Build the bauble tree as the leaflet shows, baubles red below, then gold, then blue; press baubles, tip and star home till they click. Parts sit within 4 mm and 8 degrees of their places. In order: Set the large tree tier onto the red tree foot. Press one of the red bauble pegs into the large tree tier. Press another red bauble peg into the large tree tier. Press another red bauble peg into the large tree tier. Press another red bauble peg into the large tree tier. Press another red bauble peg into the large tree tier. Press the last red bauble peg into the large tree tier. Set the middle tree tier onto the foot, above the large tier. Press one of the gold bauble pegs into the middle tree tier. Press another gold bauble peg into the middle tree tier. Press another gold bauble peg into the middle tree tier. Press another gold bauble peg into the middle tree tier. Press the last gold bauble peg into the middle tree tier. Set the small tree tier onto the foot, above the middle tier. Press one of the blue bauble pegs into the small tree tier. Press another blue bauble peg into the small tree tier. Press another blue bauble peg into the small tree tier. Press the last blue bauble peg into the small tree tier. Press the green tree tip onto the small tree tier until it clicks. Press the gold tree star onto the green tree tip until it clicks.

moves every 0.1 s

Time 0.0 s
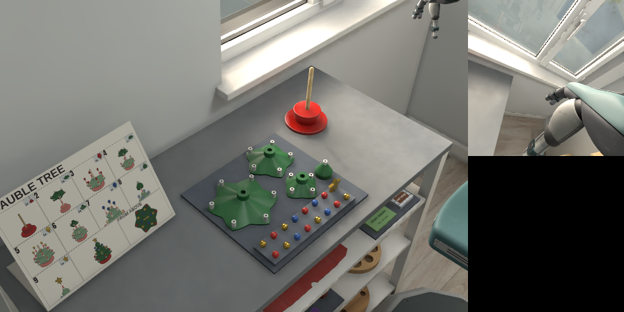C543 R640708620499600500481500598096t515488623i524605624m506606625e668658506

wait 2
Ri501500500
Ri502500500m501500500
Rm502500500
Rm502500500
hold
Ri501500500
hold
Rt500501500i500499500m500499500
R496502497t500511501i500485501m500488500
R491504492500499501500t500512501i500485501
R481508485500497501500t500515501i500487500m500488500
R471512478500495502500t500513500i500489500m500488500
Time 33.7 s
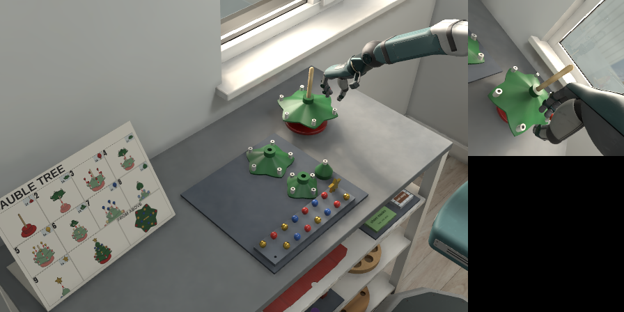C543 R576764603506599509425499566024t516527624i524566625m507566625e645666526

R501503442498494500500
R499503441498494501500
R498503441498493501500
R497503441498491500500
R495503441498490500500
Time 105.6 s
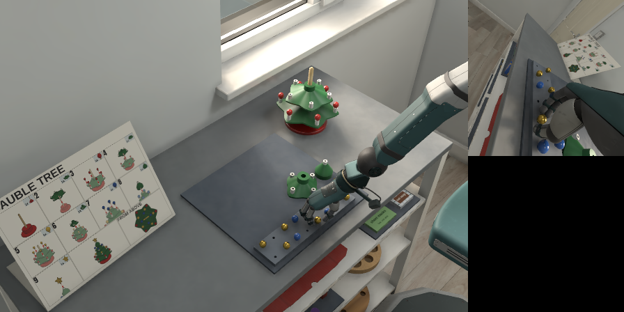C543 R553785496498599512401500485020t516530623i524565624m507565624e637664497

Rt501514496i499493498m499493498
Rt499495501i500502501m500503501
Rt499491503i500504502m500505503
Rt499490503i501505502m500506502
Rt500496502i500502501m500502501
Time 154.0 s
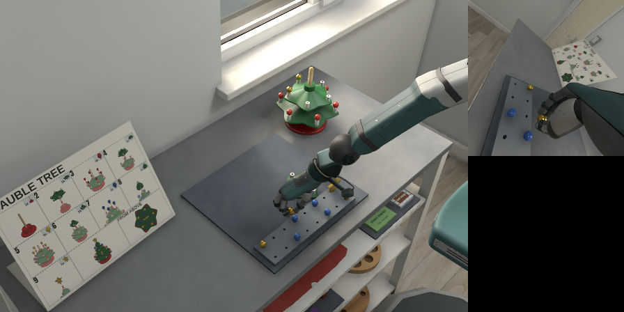C543 R534772496498599512401499485010t515536624i524561625m506561625e632666497

R510487557500511500500
R510487557500512499500
R510487558500512499500
R510487558501512500500
R511487558501512500500
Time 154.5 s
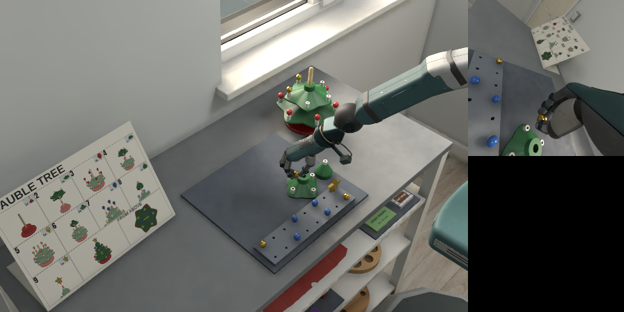C543 R540765523500599512400500506010t515536624i524561625m506561625e639663503

R510487558501512500500
R510486558501512500500
R511487558501512500500
R511487558500512499500
R511487558500511499500
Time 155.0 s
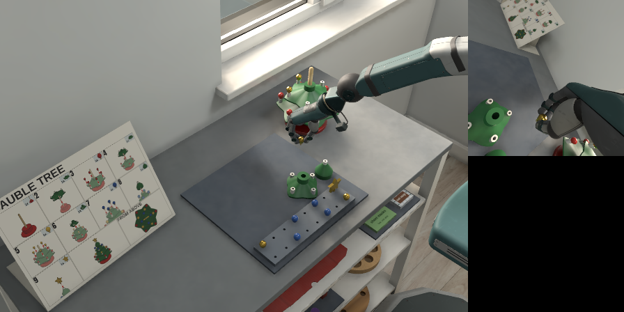C543 R545759549503599511403500525010t515536624i524561625m506561625e642663509

R511487559501511500500
R511487558501511500500
R511487558501511500500
R511487557501510500500
R512488555501510500500
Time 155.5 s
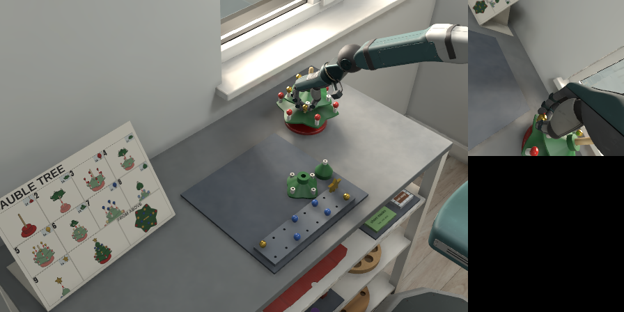C543 R550752580505599511411500545010t515536624i524561625m506561625e641665517

R511490551500509500500
R509497541500507500500
R505507524
R503510510501501500500
R502506503
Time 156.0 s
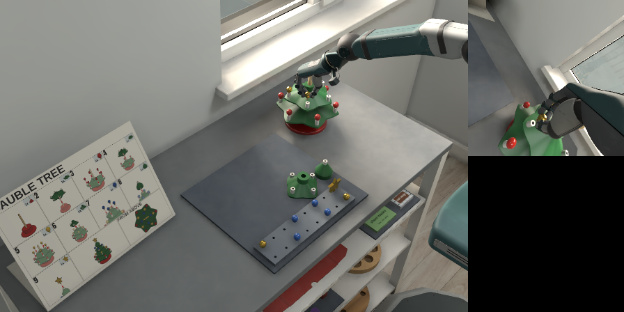C543 R553753594507599510415500552010t515536624i524561625m506561625e639667523

hold
hold
hold
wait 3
R500504500
R500509500
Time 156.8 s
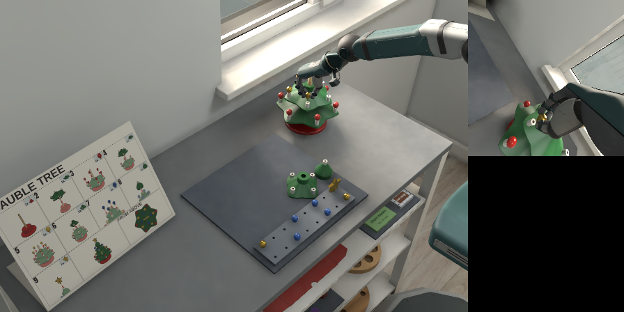C543 R554754594506599510415500552010t515536624i524561625m506561625e639668523

R500511500
R500509499
R500505499
hold
R500504500
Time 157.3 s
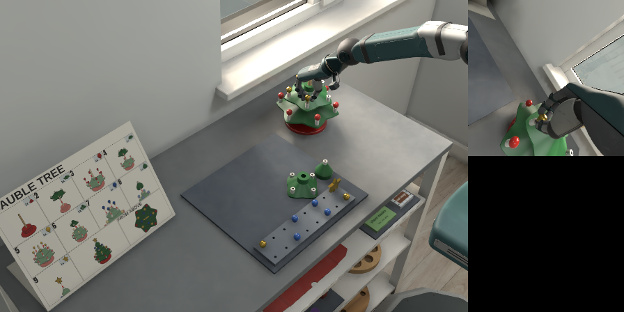C543 R553756594506599511415500552010t515536624i524561625m506561624e638668524

hold
hold
R500500500
R500495500
R500492500
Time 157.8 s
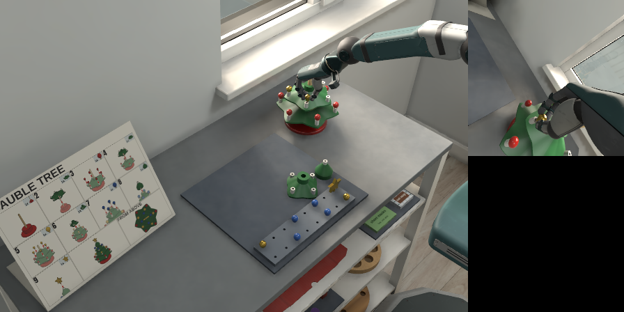C543 R553755594506599510415500552010t515536624i524561625m506561624e638668524

R500491500
R500494500t502518493i498489496
R500497500
hold
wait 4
R499501500
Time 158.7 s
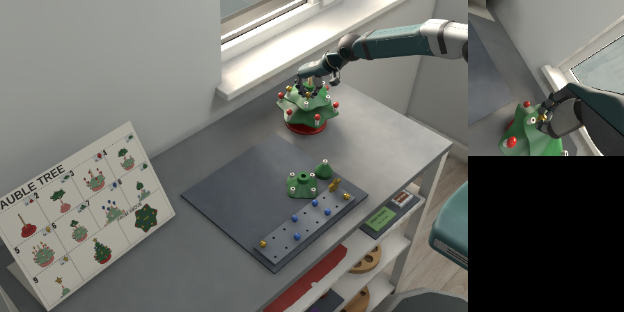C543 R553753594506599510415500552009t515536624i524560625m506561624e639667523

R497503501
hold
R499502500
R500503499
R500506500
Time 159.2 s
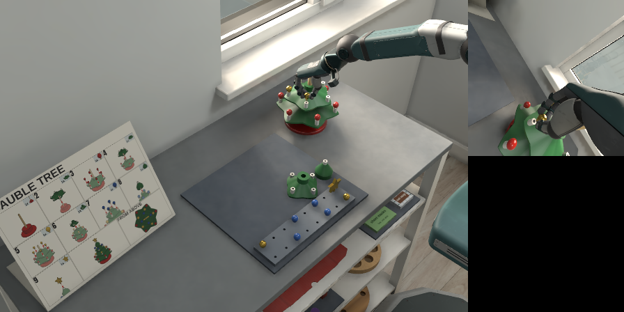C543 R553754594506599510415500552009t515536624i524560625m506561624e638668524

R500509500
R500508500
R500505500
hold
hold
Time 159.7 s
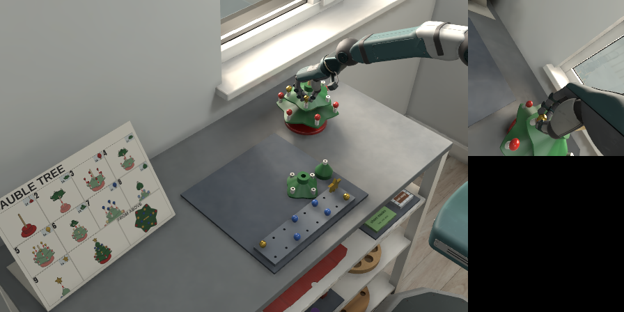C543 R553756594506599510415500552009t515536624i524560625m506561624e638668524

hold
R501504500t503523491i497487495m500489495
R501505500t503524490i497486495m500488495
R501507500
R501509500t503525490
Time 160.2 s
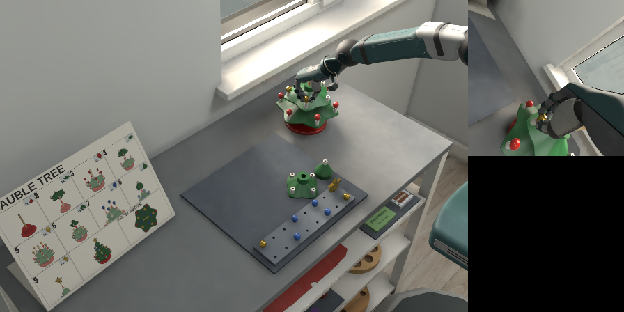C543 R553757594506599510415500552009t515536624i524559625m506560624e637668524

R501510500
R501510500
R501508500
hold
hold
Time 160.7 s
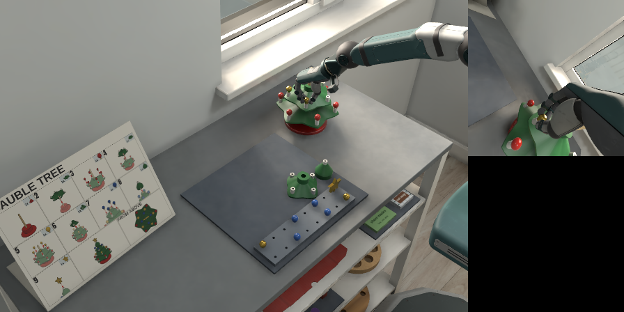C543 R553758594506599511415499552009t515536624i524559625m506560624e637669525

R500505500t501513496i498493498m500494498
R500502500t500501500i500499500m500499500
R500501501t500498500i500502500m500502500
R501499500t500497500i500504500m500504500
R501492500t500493499i500506500m500507500
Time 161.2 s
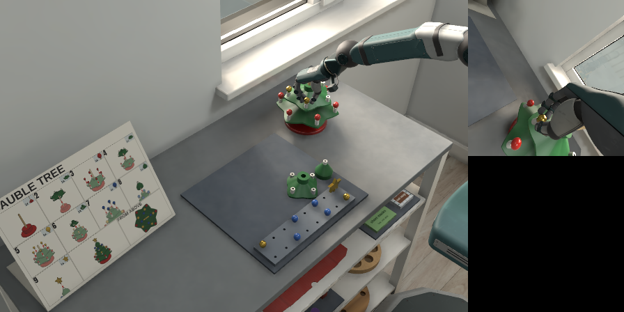C543 R553758594506599510415500552014t514533624i525561625m506562624e637669525

R499485498500499500500t501493499i499507500m500507500
R495484485500497500500t501495500i499503500m500504501
R491489471500494500500m500500501
R487498458500492500500t500500501m500498501
R485507452500491500500m500498500
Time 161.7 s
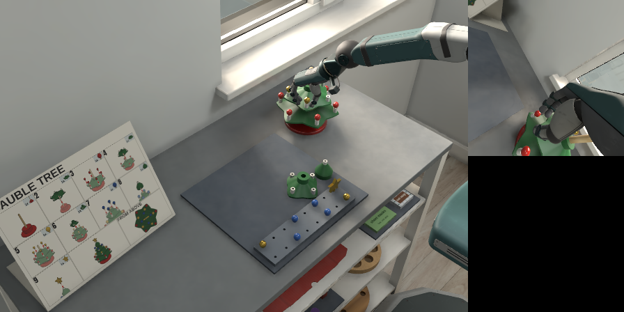C543 R550752584505599511411500546025t515527624i524566625m506567625e640666519

R484512448500490500500
R483513447500490500500
R483513447499490500500
R483512447499489500500
R483512446500489500500
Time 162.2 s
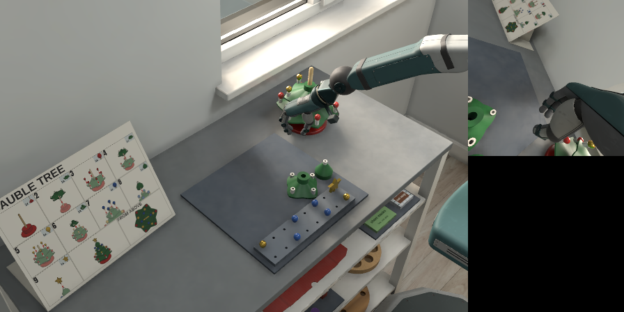C543 R540759555503599512404500527024t515527625i524566625m506567625e638665512

R483512446500489500500
R483512446499489500500
R483513446499489500500
R483513446499489500500
R483513446500489500500
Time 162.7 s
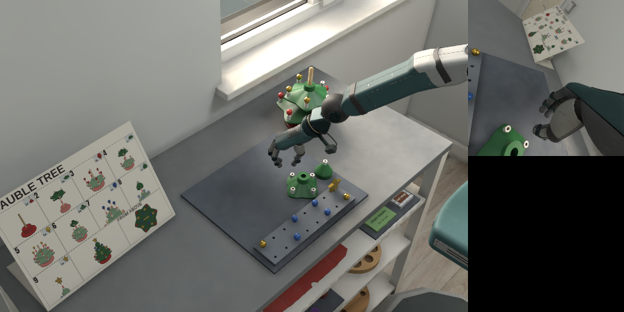C543 R532765531502599512400500509024t515527625i524566625m506567625e633666507

R483512446500489500500
R484512446499490500500
R484512446499490501500
R483512446500490501500
R484513446500490500500
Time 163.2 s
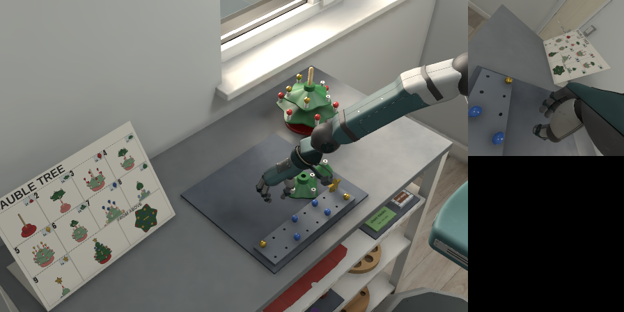C543 R523772502499599512401500488024t515527625i524566625m506567625e626670500

R484513446500490500500
R484512446500490500500
R485512448500491501500
R488516459499493501500
R492520472499496501500
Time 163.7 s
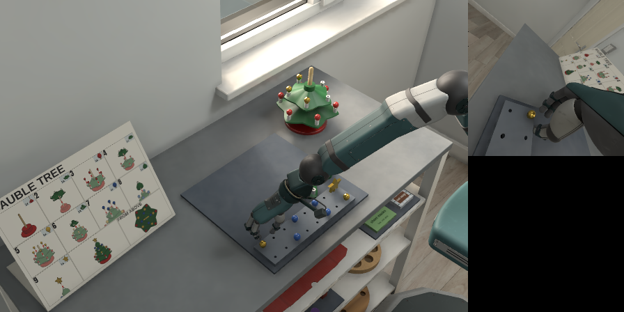C543 R516779479497599512404500474024t515527625i524566625m506567625e616676492

R496519485499498500500
R499515494500499500500
R501508498
hold
R501500500
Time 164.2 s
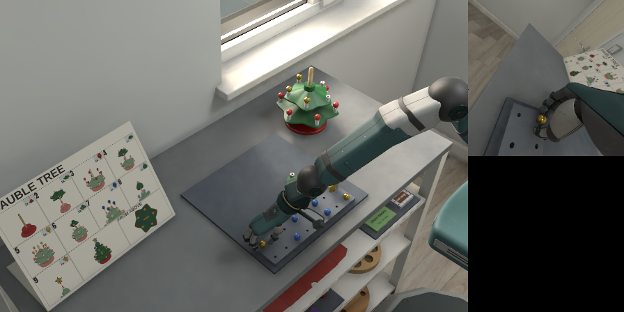C543 R514785476497599512404500472024t515527625i524566625m506567625e613679490

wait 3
R500500500
hold
hold
R499500500
hold
hold
R500500500
hold
hold
Rt500506500i500497501m500495500
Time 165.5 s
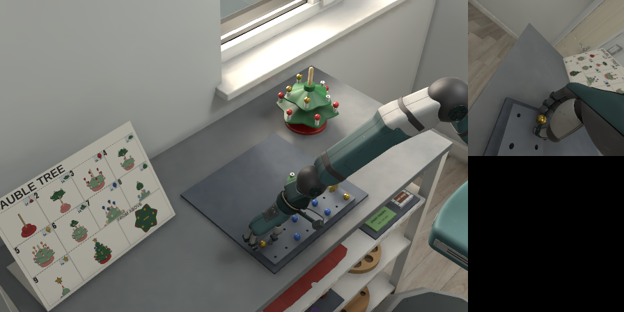C543 R514785476497599512404500472024t515527625i524566625m506566625e613680490

hold
Rt500506500i500496500m500495500
Rt500506500i500494500m500495500
Rt500501500i500494500m500495500
Rt500502499i500499500m500499500
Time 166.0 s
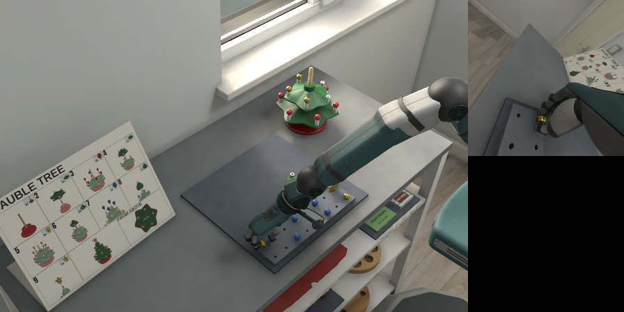C543 R514785476497599512404500472013t515532625i524560626m506560626e613680490

Rt501510497i499497498m500497498
Rt502519493i499494497m500494496
Rt502523491i498490496m499491495
Rm499491496
R500496500t502520493
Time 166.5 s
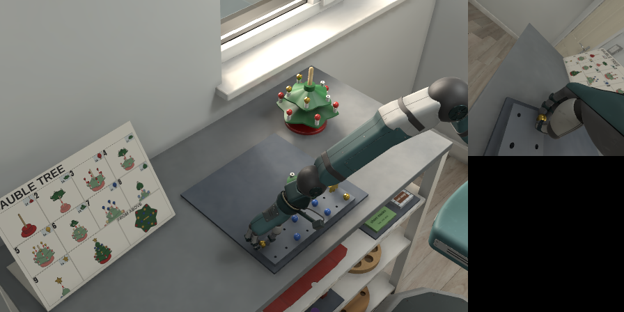C543 R514785476497599512404500472010t515535624i523561625m506560625e613680490

R500488500
R504481507500501500500
R512477518500503500500
R521478530500505500500
R527484540500507500500
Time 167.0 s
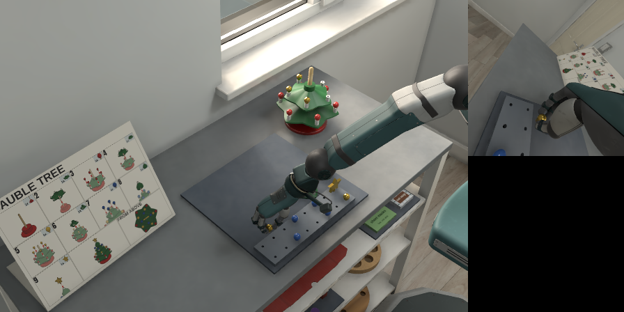C543 R520776484497599512403500477010t515535624i523561625m506560625e620673493

R530489545500509500500
R530491547500509500500
R530491548500510499500
R531491548500510499500
R531491549500510499500
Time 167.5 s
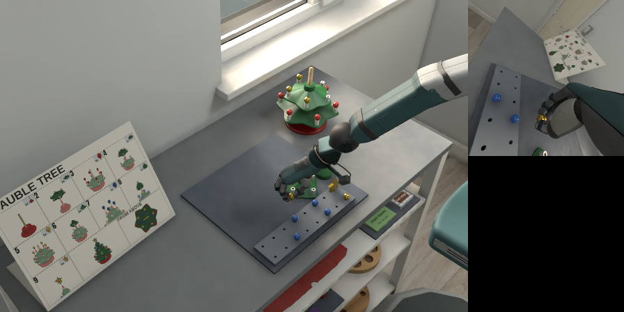C543 R536771507499599512400499494010t515536624i523561625m506560625e634665500

R531491549501510499500
R531491549500511499500
R531491549500512499500
R532491549500512500500
R532491550501512500500
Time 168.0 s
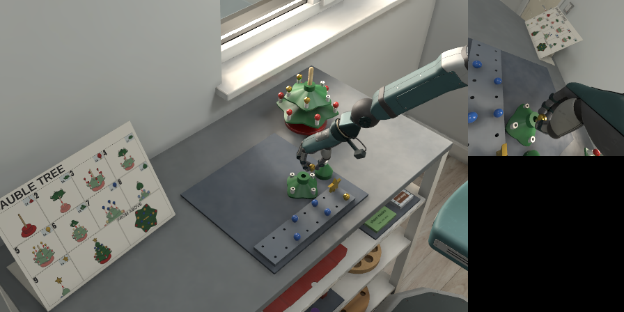C543 R551767528501599511401500512010t515536624i523561625m506560625e647661503

R532491550501513499500
R532491550500513499500
R532490550500513499500
R532490551501514499500t501519493i499489496m500491496
R531491551501514499500
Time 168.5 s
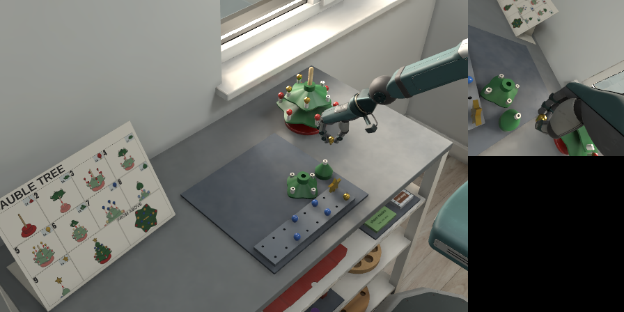C543 R568761554504599511407500537010t515535624i524561625m506560625e657659504

R530491552501514500500
R527490553501513500500
R523489556500513499500
R517490557500512499500
R510490558501511500500
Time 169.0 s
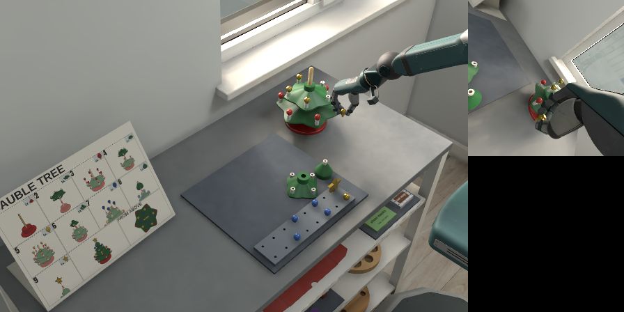C543 R579756578507599509417500556009t515535624i525560625m506560625e657659508

R503490558501509500500
R495489559501507500500
R488490557500505499500
R483491555500504500500
R481492551501503500500
